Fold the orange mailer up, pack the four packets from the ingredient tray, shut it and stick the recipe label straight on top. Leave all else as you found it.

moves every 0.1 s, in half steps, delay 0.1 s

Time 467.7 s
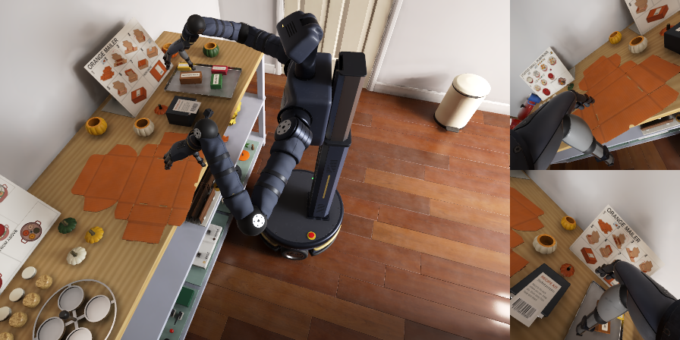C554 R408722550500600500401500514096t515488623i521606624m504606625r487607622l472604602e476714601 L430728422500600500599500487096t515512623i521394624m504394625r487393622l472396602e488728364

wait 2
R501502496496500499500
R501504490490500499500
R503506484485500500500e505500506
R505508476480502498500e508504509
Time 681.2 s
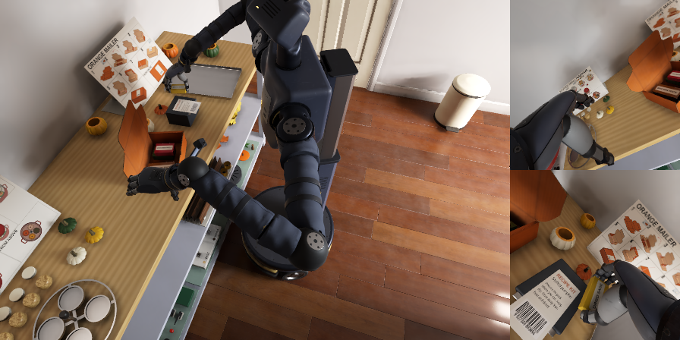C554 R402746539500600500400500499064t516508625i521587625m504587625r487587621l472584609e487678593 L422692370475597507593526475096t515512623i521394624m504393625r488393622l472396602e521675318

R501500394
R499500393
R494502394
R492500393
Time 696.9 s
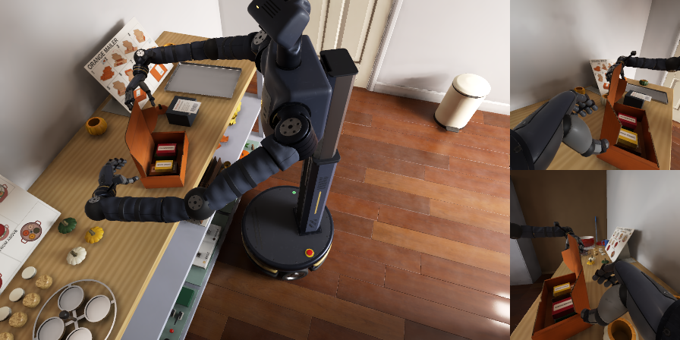C554 R376730498540567437438469428060t515509625i521585626m504585625r487585622l472587609e447708561 L378730417537567564565531431060t515491624i521416626m504416625r488415622l472413609e452701364

hold
hold
hold
hold
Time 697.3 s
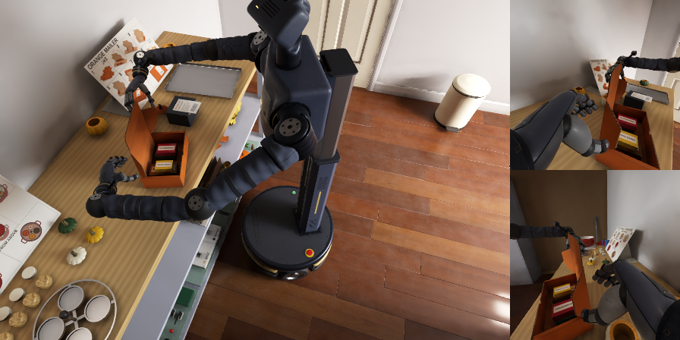C554 R376731497540567437438469428060t515509625i521585626m504585625r487585622l472587609e447708561 L378731418536567564566530431060t515491624i521416626m504416625r488415622l472413609e452701364

hold
L501500498
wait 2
R501498496 L501500502
R502500480e496496499 L502500520
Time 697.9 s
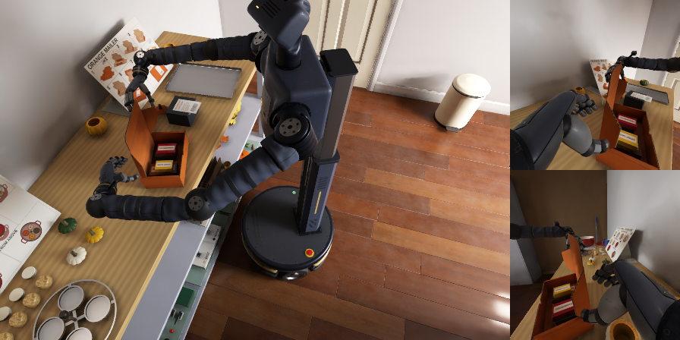C554 R376730497540567437438469428060t515509625i521585626m504585625r487585622l472587609e447708561 L378731418536567564566530431060t515491624i521416626m504416625r488415622l472413609e452701363

R503500461 L504500537
R504500457 L506502542e505502497
R506502460 L507502538
R509500463500498500500 L509498534
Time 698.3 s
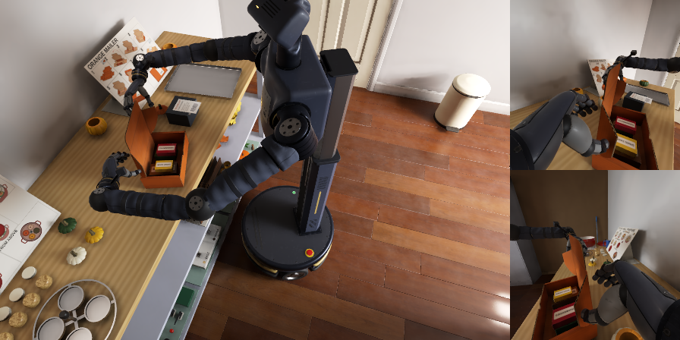C554 R377730490540567437438469428060t515509625i521585626m504585625r487585622l472587609e446708560 L379731425537567564566530431060t515491624i521416626m504416625r488415622l472413609e453702364

R513500464 L511500533502498501500
R514500469499500502500 L512500529503498503500
R514500473497502503500 L513502525503500503500
R517502478495500503500t500503500 L517502520503500503500t501498500
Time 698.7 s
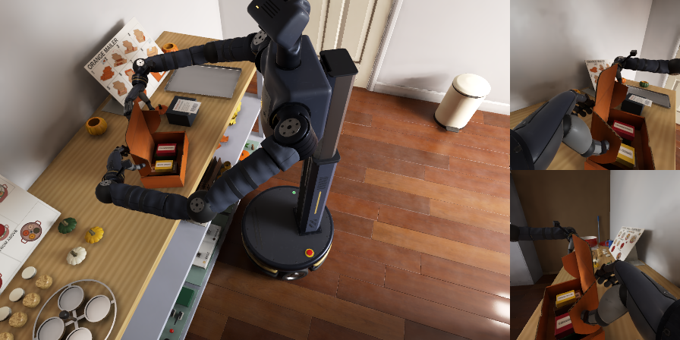C554 R379731482540567438439469427062t515507625i521585626m504585625r487585622l472587609e446710558 L381731432535567565566532432062t515492624i521416626m504416625r488415622l472413609e454704363

R520504483497500503500 L521502515503500505500t501497500
R526504489498502506500 L526506510501498504500
R535508496500502506500t502504500 L534508504498498506500
R537510501502502507500t502504500 L539510503498498506500t502496500
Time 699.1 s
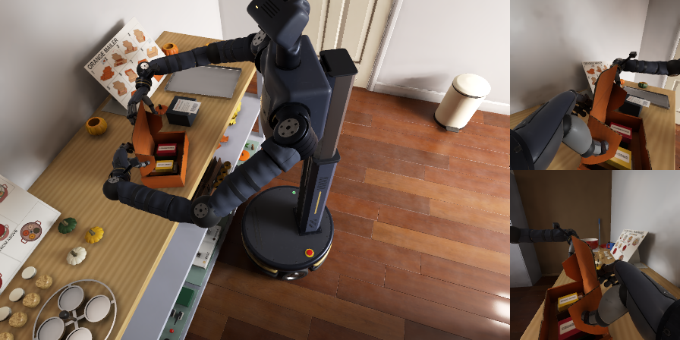C554 R383731479538567436440466428063t513507624i521585626m504585625r487585622l472587609e450712561 L384732435534567566565534432062t514492624i521416626m504416625r488415622l472413609e457707359

R535512500503504505500t503504500e529498530 L537514501498496506500t503496500
R534518500501504504500e527500527 L534520500498498506500i500500499
R533524502499502504500e529506521 L531526501499498504500e523510478
R531528501501502504500 L529530500499498504500e523510480
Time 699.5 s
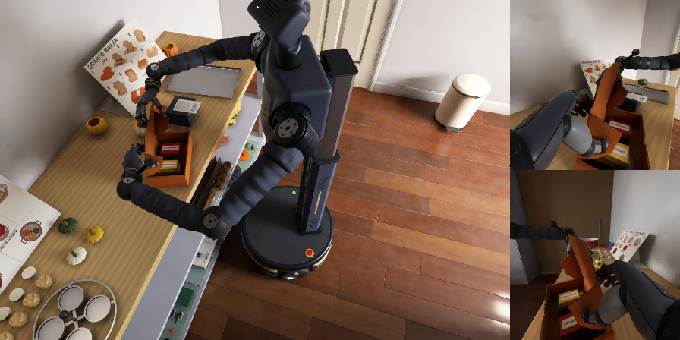C554 R391734479533570437440464429060t515510624i521585626m504585625r487585622l472587609e456712567 L393735435529570565564536433060t516490624i521414626m504416625r488415622l472413609e464710353

R527530502501502504500 L527530500500500506500t501498501i500502500e523514486
R525532501502498507500 L525532501498502506500
R522534503503498509500t501501500i500499500 L521532498495502509500t500499501
R520534508509502513500 L520534489490496514500i500503500
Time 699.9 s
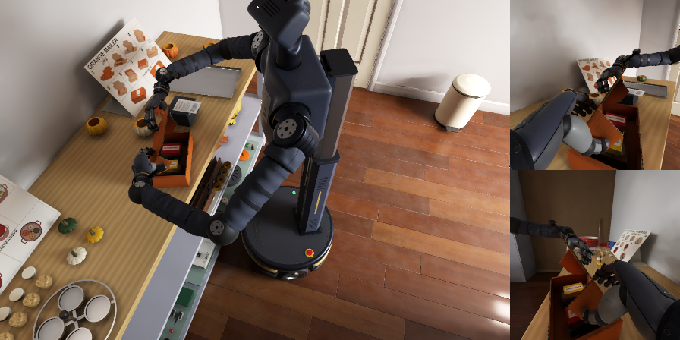C554 R397741480530572437441462429060t516510624i521585626m504585625r487585622l472587609e461714570 L399741435526572565563538432060t516490625i521414625m504416625r488415622l472413609e469712349

R520532518515508519500 L522532482482492518500t500499500
R521528521523512521500t500501500i500498499 L523528480475488520500t499500500r500503500l500502500
R521526521530512519500i500497499 L521526479471488519500t500495500i500506501m500502500r500506500l500506500
R518524516530510517500t499499500 L518524482468488515500t499501499i500502500m500502500r500500499l500499500
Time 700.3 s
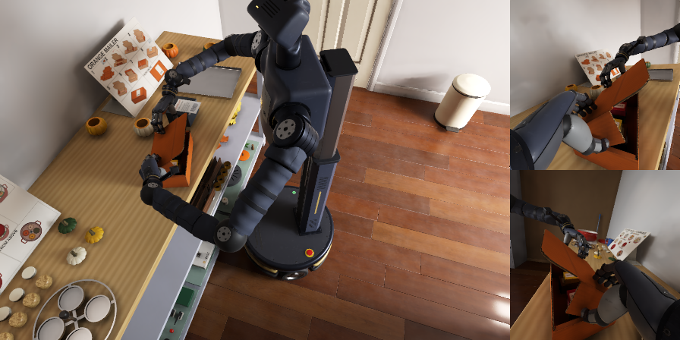C554 R401748483517582445442463427060t516511624i521586625m504585625r487585622l472587609e468712576 L403749432513582556562537431060t516490625i521414625m504414625r488415622l472414609e475711343

R514524508531510516500i500498500 L514524489469490514500i500502500r500498500
R511524503529510513500i500500501m500498500 L511524497472492510500r500497500e489456486
R510522501524508511500m499497500 L509522498474494509500i499500500m500503500
R504514501515504507500i500501500 L504514499484496506500i500499500m500505500
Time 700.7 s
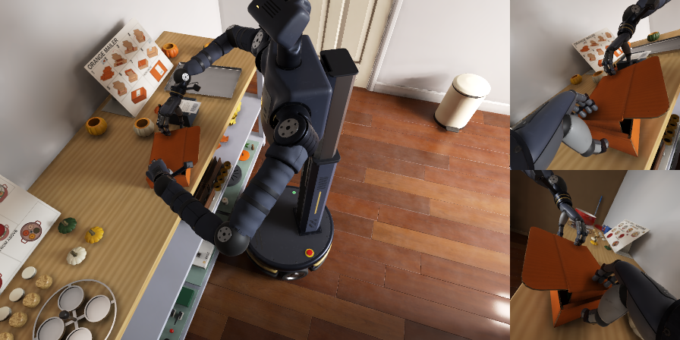C554 R404754486502593464441472424060t515510624i521583625m504587625r487585622l472587609e469705580 L406754429500593536564528429060t515490624i521417625m504413625r488416622l472413609e475702338

Rt500499500m499496500
R500502500 Lm499506500
Rm500496499
R501500504t500496500i500504500m500501499r500504500l500504499 L503502497501500498500t500504500i500496500m499501500r500496500l500496499
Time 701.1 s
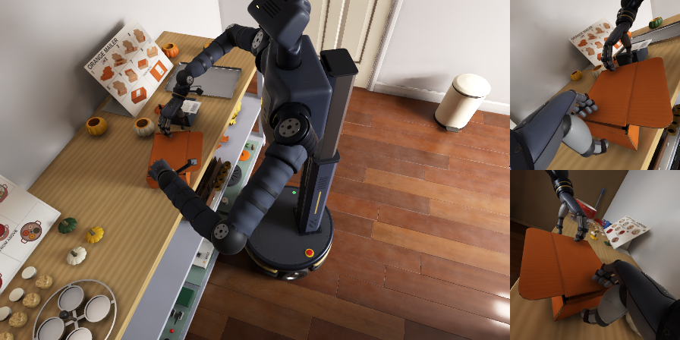C554 R404756487499595470440475424060t515510624i521584625m503585626r487585622l472587609e469704580 L406756428496595530565525428061t515490624i521416625m504414625r488416622l472413609e474700338

R507494519495496496500t500487500i500513500m500511500r500512500l500510497 L512494483506500495500t500513500i500487500m499491500r500487500l500489497
R512484535489494495500t500480499i500520499m500522500r500518500l500515494 L519486466510502495500t500520499i500480499m500480500r500483500l500484494
R508470548491496495500t500483499i500516499m500519500l500513494 L513474456509502497500t500517499i500484499m500477499r500483500l500487494
R503458553494498498500r500508500 L503466449507500498500m500482498
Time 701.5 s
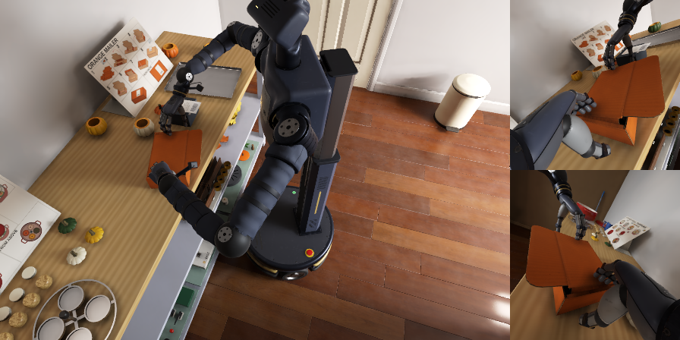C554 R406754491502594466441474423086t515497624i521598625m503596625r487597622l472597606e472701583 L409754425499594533565526429085t515503624i521402625m503404626r488403622l472402606e478700335

R490446560r500505500 L491456441m500495499
R480442559 L483446438m501503500
R467456532502496501500 L487440459498498499500m501506501
R457476496506492502500e463514483 L496438486494494500500e502458488
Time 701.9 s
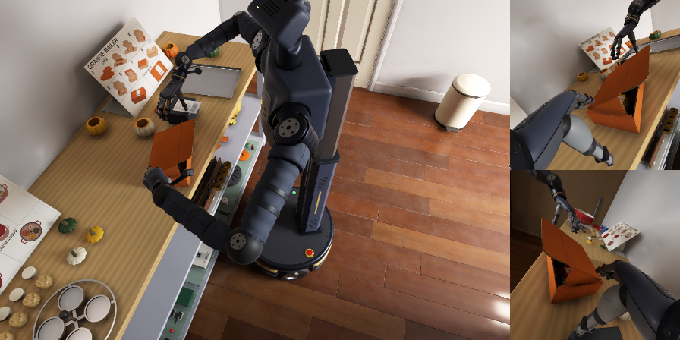C554 R404743503502593464442472424096t515488623i521606624m503607625r487607622l472605602e477693588 L408745412499593536565528430096t515512623i521394624m504390625r488393622l472395602e485697330

R446490457511482505500e431538458 L501438511485482500500
R438496427518474510500e406546436 L506442529479472502500
R440500413521470513500e398536421 L512446543474468505500e469470512
R447500413521468513500 L514450552472464504500e450490527
